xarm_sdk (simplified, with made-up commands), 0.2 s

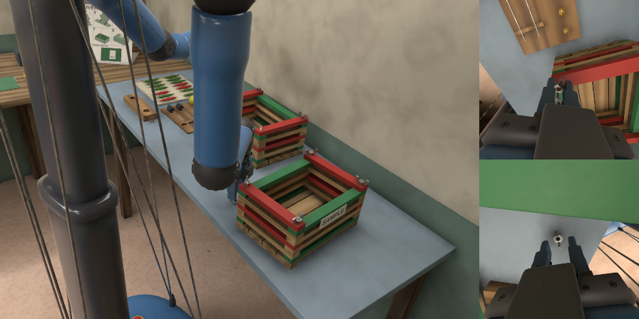R 347 -63 45, -1 0 -100, -99 -15 1, 32. L 637 291 193, 0 0 -100, 75 -66 0, 17. Base. Camera -461 -701 843, 66 52 -55, 65 -76 7
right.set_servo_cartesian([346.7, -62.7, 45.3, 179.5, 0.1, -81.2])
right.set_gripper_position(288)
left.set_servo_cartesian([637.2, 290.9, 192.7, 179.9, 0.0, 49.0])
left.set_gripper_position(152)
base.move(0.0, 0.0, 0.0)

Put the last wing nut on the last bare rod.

right.set_servo_cartesian([346.8, -63.7, 42.0, 179.5, 0.1, -81.3])
left.set_servo_cartesian([637.1, 290.9, 192.7, 179.9, 0.0, 49.0])
left.set_gripper_position(0)
base.move(-0.1, -0.1, 0.0)
